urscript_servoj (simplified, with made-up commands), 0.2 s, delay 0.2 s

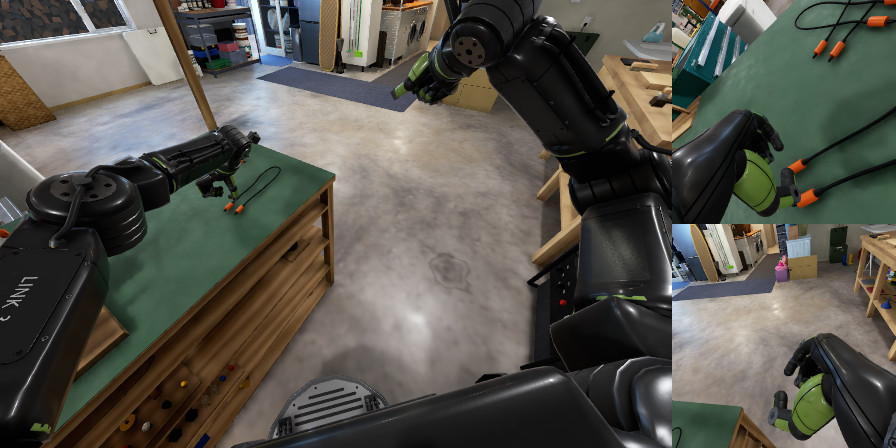R joints 90 51 -54 109 50 -97 112, 567 -252 327, 57 40 -71, 58 -82 0, 11, tips 18 29 107, 18 65 108, 6 43 74, -10 41 66, -22 39 59. L joints 92 7 -112 39 72 -84 93, 671 203 34, -8 4 -100, -52 -86 1, 13, tips 18 -27 106, 17 -67 108, 6 -43 74, -10 -40 66, -21 -39 60. Torso joints 372. Base. Camera 101 -17 489, 65 -14 -74, -21 -98 0
right: servoj([1.5658, 0.8905, -0.9430, 1.9076, 0.8742, -1.6939, 1.9596])
right: rq_move(226)
right: set_thumb([0.018, 0.029, 0.107])
right: set_index([0.018, 0.065, 0.108])
right: set_middle([0.006, 0.043, 0.074])
right: set_ring([-0.010, 0.041, 0.066])
right: set_little([-0.022, 0.039, 0.059])
left: servoj([1.6138, 0.1241, -1.9630, 0.6845, 1.2577, -1.4581, 1.6215])
left: rq_move(220)
left: set_thumb([0.018, -0.027, 0.106])
left: set_index([0.017, -0.067, 0.108])
left: set_middle([0.006, -0.043, 0.074])
left: set_ring([-0.010, -0.040, 0.066])
left: set_little([-0.021, -0.039, 0.060])
set_torso([0.372])
set_base([0.000, 0.000, 0.0000])

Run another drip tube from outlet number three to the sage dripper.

right: set_middle([0.006, 0.044, 0.073])
right: set_little([-0.021, 0.039, 0.060])
left: servoj([1.6106, 0.1307, -1.9644, 0.6982, 1.2518, -1.4523, 1.6362])
left: rq_move(221)
left: set_index([0.017, -0.066, 0.107])
left: set_middle([0.006, -0.044, 0.075])
left: set_ring([-0.010, -0.041, 0.066])
set_base([0.000, 0.000, -0.0001])
